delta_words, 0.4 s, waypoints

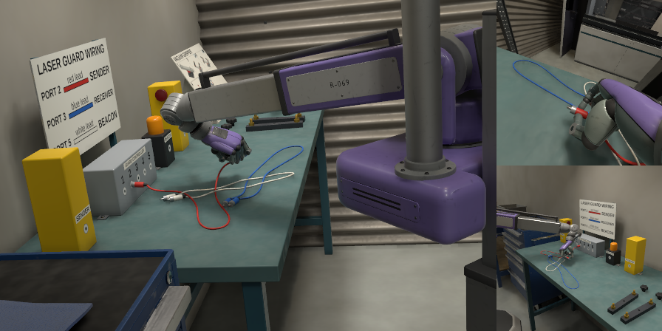R -88 484 1628, 9 91 40, 98 0 -22, 0, tips 18 35 104, 19 59 105, 7 32 71, -8 28 65, -17 31 57. Base. Camera 527, -3 29 96, 99 11 0

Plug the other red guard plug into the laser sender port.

R left 45 up 20 near 83 tipaway 2 ccw 18 open 1t501508495i502490494m500500499r500501498l501500500 B500500500
